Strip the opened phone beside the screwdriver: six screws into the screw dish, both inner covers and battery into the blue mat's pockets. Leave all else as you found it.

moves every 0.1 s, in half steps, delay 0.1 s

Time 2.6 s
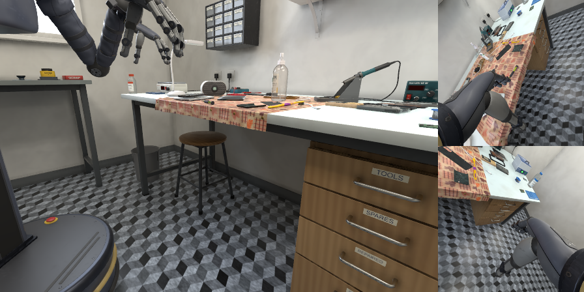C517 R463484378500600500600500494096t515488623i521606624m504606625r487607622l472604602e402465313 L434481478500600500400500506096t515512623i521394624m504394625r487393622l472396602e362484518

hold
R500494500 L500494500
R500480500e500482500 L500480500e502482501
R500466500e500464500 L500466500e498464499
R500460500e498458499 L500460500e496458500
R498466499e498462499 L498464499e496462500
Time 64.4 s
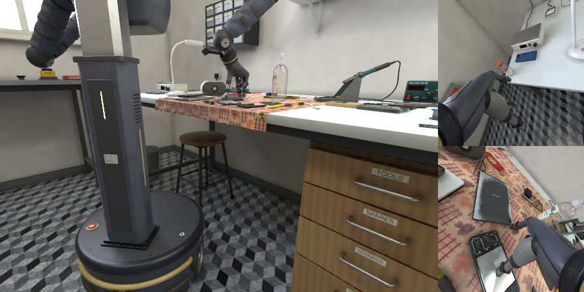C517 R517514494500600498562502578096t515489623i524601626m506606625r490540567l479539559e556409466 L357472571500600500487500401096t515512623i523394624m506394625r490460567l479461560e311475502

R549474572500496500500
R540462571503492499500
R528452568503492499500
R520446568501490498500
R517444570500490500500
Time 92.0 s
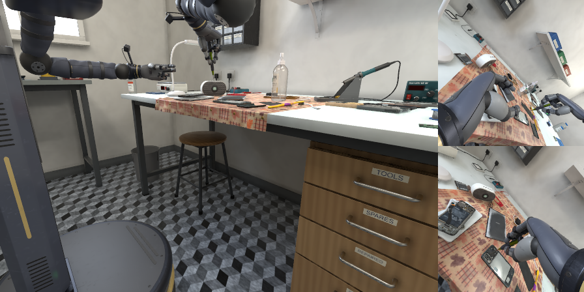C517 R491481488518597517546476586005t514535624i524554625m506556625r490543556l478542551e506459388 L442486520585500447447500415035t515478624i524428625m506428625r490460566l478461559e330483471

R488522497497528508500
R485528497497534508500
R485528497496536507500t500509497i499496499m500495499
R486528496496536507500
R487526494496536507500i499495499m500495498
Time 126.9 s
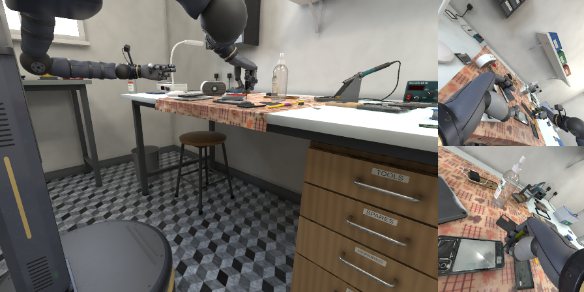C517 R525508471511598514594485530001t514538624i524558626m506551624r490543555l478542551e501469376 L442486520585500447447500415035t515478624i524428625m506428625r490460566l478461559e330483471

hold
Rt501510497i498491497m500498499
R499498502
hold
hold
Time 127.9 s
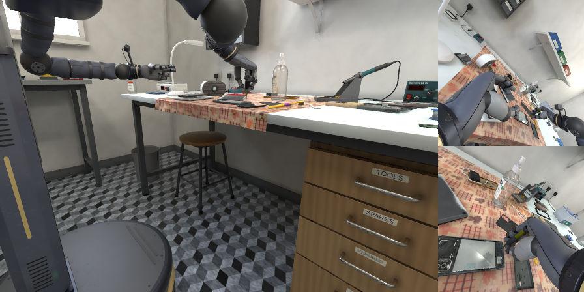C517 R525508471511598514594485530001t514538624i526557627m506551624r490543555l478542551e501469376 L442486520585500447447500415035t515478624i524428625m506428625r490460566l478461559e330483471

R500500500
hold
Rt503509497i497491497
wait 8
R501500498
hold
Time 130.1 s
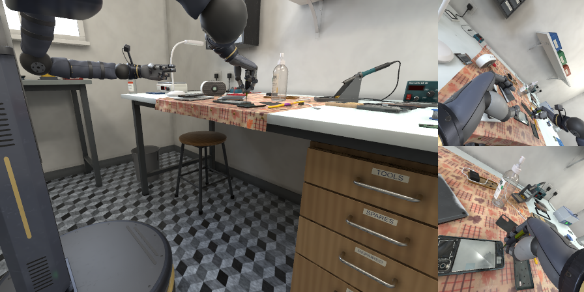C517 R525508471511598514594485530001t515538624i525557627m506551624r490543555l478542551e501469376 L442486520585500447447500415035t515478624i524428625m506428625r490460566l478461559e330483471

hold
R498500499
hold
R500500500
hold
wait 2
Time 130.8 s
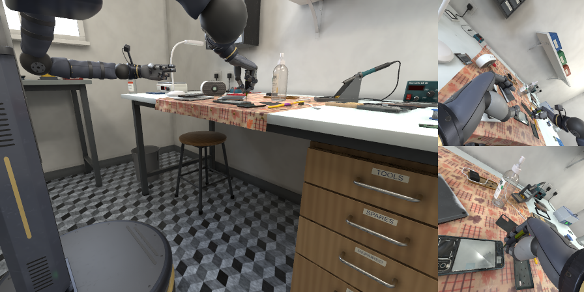C517 R525508471511598514594485530001t515538624i525557627m506550624r490543555l478542551e501469376 L442486520585500447447500415035t515478624i524428625m506428625r490460566l478461559e330483471

hold
hold
Rt502511496m500499500
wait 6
Rt502510497i498489496
R502500501
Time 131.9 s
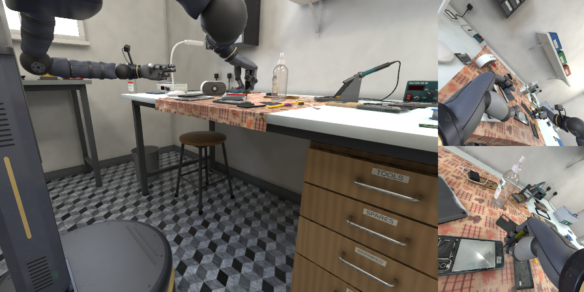C517 R525508471511598514594485530001t515538624i525557627m506550625r490543555l478542551e501469376 L442486520585500447447500415035t515478624i524428625m506428625r490460566l478461559e330483471

hold
hold
hold
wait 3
R500512500
R500522500
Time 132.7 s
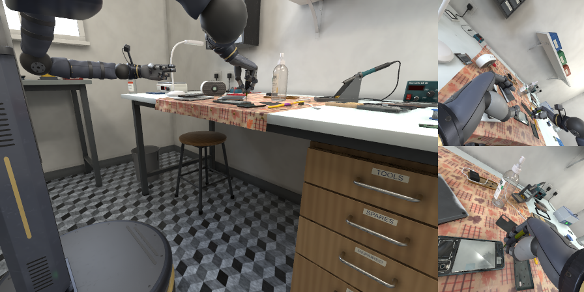C517 R525508471511598514594485530001t515538624i526556627m506550624r490543555l478542551e501469376 L442486520585500447447500415035t515478624i524428625m506428625r490460566l478461559e330483471

R498522499t503511496
Rt504513496i496490496
Rt504514495m500499499
Ri496489495m500498499
hold
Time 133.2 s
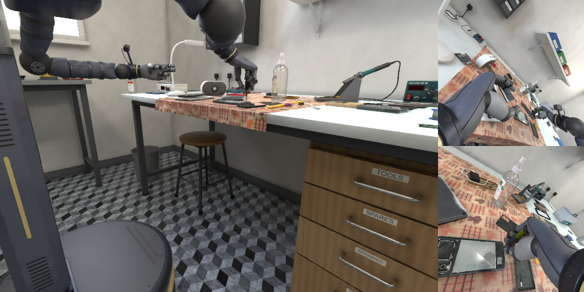C517 R525508472512598514594484529000t514538624i525556626m506550624r490543555l478542551e500469376 L441486519585500447447500415035t515478624i524428625m506428625r490460566l478461559e330483471

Ri497488496
hold
hold
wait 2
R501510498
R501500498e506494499
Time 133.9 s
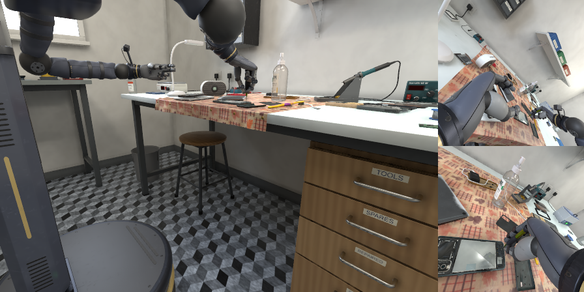C517 R525508472512598514594484529000t514538624i525556627m506550624r490543555l478542551e500469376 L441486519585500447447500415035t515478624i524428625m506428625r490460566l478461559e330483471

R501498498
hold
Rt503510497i497489496m500501500
hold
hold
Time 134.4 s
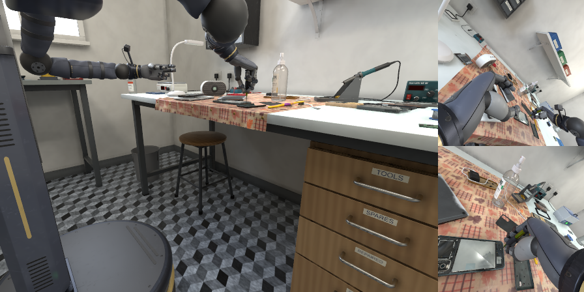C517 R525508471511598514594485530001t515538624i525557627m506550624r490543555l478542551e501469376 L442486520585500447447500415035t515478624i524428625m506428625r490460566l478461559e330483471

Rt503510497
hold
hold
R499500502
hold
hold
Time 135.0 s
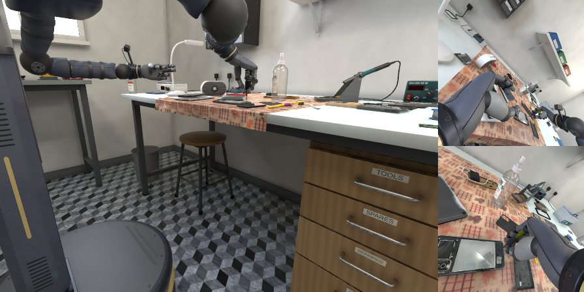C517 R525508471511598514594485530001t515538624i524557627m506551624r490543555l478542551e501469376 L442486520585500447447500415035t515478624i524428625m506428625r490460566l478461559e330483471

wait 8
R500502500
R500504500
hold
R500504500
Rt503512496i497488495m500499500
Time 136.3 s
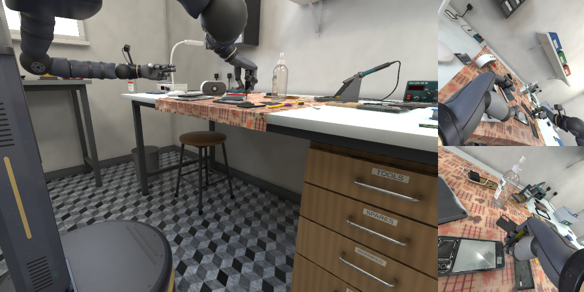C517 R525508471511598514594485530001t515538624i524557627m506551624r490543555l478542551e501469376 L442486520585500447447500415035t515478624i524428625m506428625r490460566l478461559e330483471

Rt503513495i497487495
Rt503514495m500498499
hold
hold
Rm500499500
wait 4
R498502499
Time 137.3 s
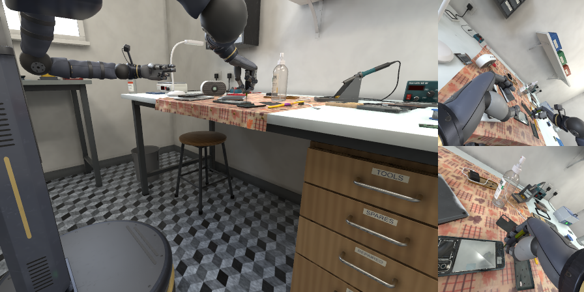C517 R525508471511598514594485530000t514538624i525557627m505550624r490543555l478542551e501469376 L442486520585500447447500415035t515478624i524428625m506428625r490460566l478461559e330483471

hold
hold
hold
hold
hold
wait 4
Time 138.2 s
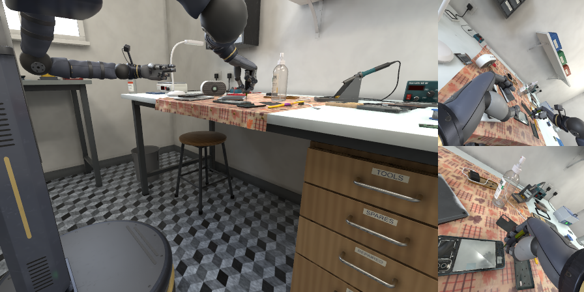C517 R525508471511598514594485530000t514538624i525557627m505550625r490543555l478542551e501469376 L442486520585500447447500415035t515478624i524428625m506428625r490460566l478461559e330483471

hold
hold
hold
hold
hold
hold
R501502498
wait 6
R500512500
R500520500
R498520499
hold
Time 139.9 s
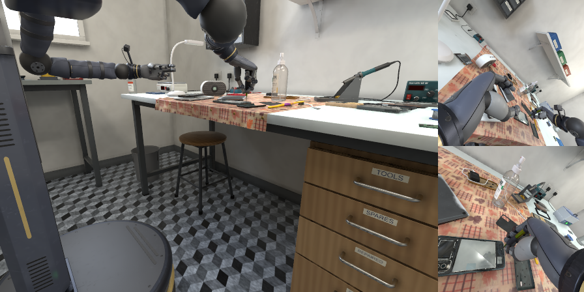C517 R525508471512598514594485529000t514538624i525557627m505550624r490543555l478542551e501469376 L441486519585500447447500415035t515478624i524428625m506428625r490460566l478461559e330483471

R501520498
hold
hold
hold
hold
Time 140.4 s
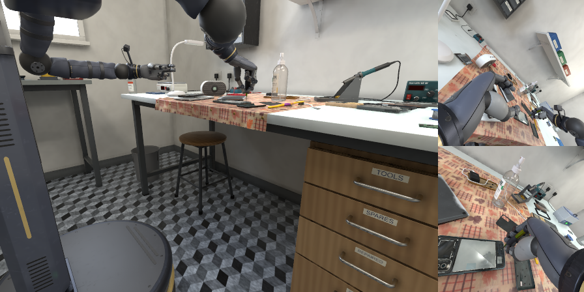C517 R525508471512598514594484529000t514539624i525557627m505550624r490543555l478542551e501469376 L441486519585500447447500415035t515478624i524428625m506428625r490460566l478461559e330483471

hold
hold
R501520498498482503500t504517494i496484494m500496498
R504520498498464506500t504518493
R504520498498456506500i496484493
R502520497498454503500e522474462
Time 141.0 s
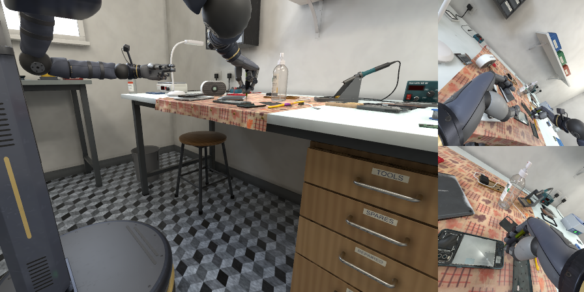C517 R525508471508598516588486545000t515539624i525557627m506549624r490543555l478542551e503467372 L441486519585500447447500415035t515478624i524428625m506428625r490460566l478461559e330483471

R502520497499454502500e523472465
R502520497499454502500e521472468
R502520497499454502500e521472475
R501520498497454501500t501518493m501500500e521470482
R502520497496454502500t500518493i496487495m500496497
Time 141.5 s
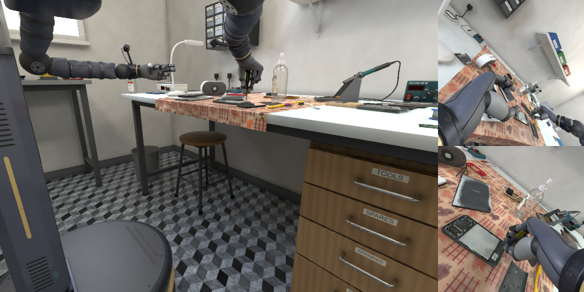C517 R525508471500598518561486578000t517539624i526555626m505547623r490543555l478542551e509459363 L441486519585500447447500415035t515478624i524428625m506428625r490460566l478461559e330483471

R502520497498456503500
R502520497499456502500
R502520497499454502500m500498499
R502520497497454501500
R502520497497454501500
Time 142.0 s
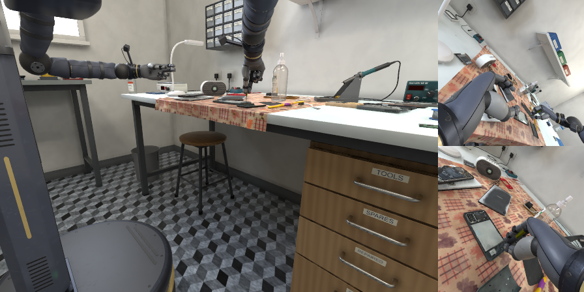C517 R525508471493599516523486596000t519540624i526556626m505545622r490543555l478542551e515449362 L441486519585500447447500415035t515478624i524428625m506428625r490460566l478461559e330483471

R504520498496454502500
R504520498497454501500
R504520498499454502500
R503520499499454502500
R503520499497454501500t497516494i495486495
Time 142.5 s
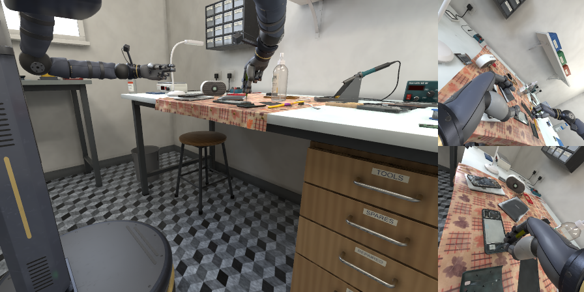C517 R526508471487599512481486597000t519541623i526556626m506546622r490543555l478542551e516447368 L441486519585500447447500415035t515478624i524428625m506428625r490460566l478461559e330483471

R503520499497454501500
R502520501497454501500t498515494i495487495m500498499
R502520501497458501500t498512495i497489496m500499499
R500520500498474499500t499504499i499496499m500501500
R499520497498490499500t499499500i501500500m500502501
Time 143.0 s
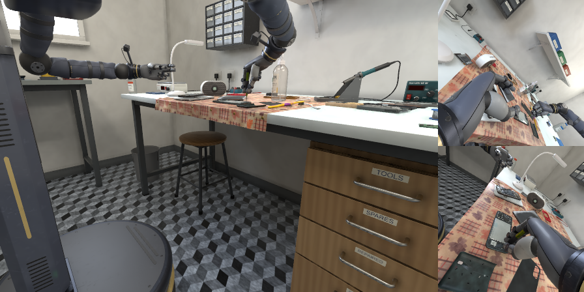C517 R527508471484598506445486582000t520541624i525557627m505544621r490543555l478542551e514448383 L441486520585500447447500415035t515478624i524428625m506428625r490460566l478461559e330483471

Rt499498500i500502500m500504501
Rt498497500i500503500m500505501
Rt499496500i499504500m500506501
Rt497493500i499505499m501514503r500498504l500498504
Rt497495500i498503498m501517504l500499503
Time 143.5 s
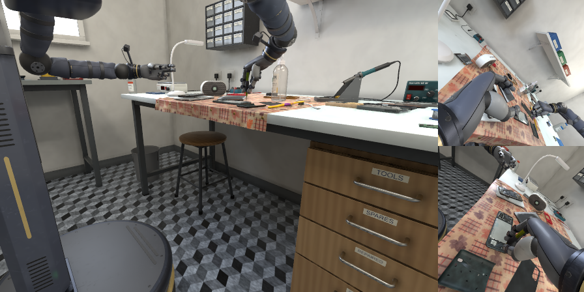C517 R527508471484599506443486581003t519537624i525561627m505548621r490543556l478542551e514448384 L441486520585500447447500415035t515478624i524428625m506428625r490460566l478461559e330483471

Rt497497500i499500498m501517504r500498507l501498506
Rt498499500m501512503r500499504
R499520497496506500500i500498500m500501501l500500503
R501522498496538500500m500496500r500500502l500500502e506504454
R499522497496570500500m500494499r500500502e511502417
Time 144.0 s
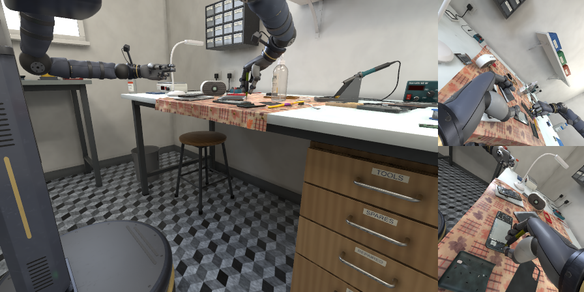C517 R527508472485599506448487585016t516533624i524562625m506566626r490541563l478540557e514448384 L441486520585500447447500415035t515478624i524428625m506428625r490460566l478461559e330483471

R497520493497574501500r500500502e509496420
R495520492500564500500i499499500r500500502l501500501
R496522495500556500500
R493522496499552502500e494512468
R492520495497552501500e480540473
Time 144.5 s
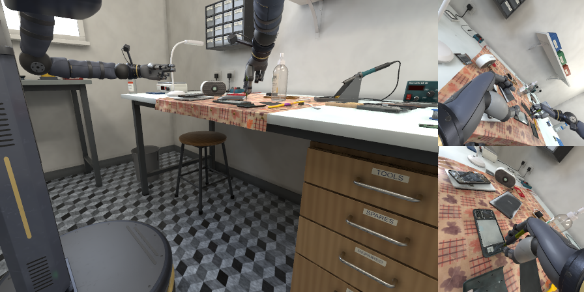C517 R527508472491599514507486599014t516532624i524562625m506561625r490541566l479539559e517445366 L441486520585500447447500415035t515478624i524428625m506428625r490460566l478461559e330483471

R494520494497554501500e472552480
R496522495497556501500e470552490
R495522497497566501500
R494522498497582501500
R494520498497594501500
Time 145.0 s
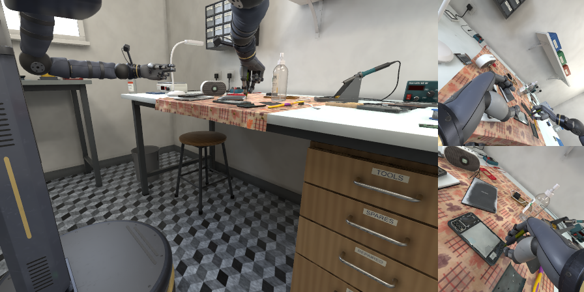C517 R526508471499599517559487580014t516532624i523561625m506561625r490541566l479539559e511456362 L441486519585500447447500415035t515478624i524428625m506428625r490460566l478461559e330483471

R494520498497598501500e447564568
R494520501499600502500e445552589
R493520503497602501500e440542604
R492520502497582501500e448526592
R494520501497542501500
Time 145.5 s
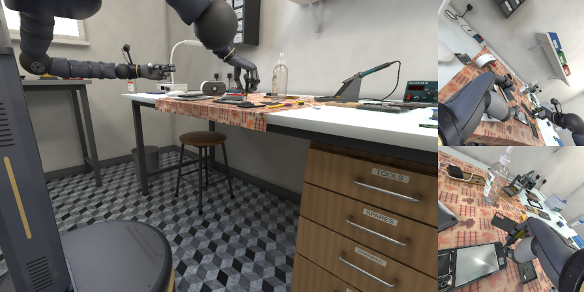C517 R525508472513598512599487502014t516532624i523561625m506561625r490541566l479539559e497471382 L441486519585500447447500415035t515478624i524428625m506428625r490460566l478461559e330483471

hold
hold
hold
hold
hold
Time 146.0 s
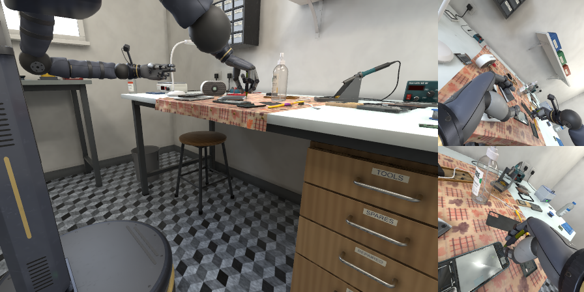C517 R525508472515598511599486491014t516532624i523561625m506561625r490541566l479539559e494472388 L441486519585500447447500415035t515478624i524428625m506428625r490460566l478461559e330483471

hold
hold
hold
hold
hold
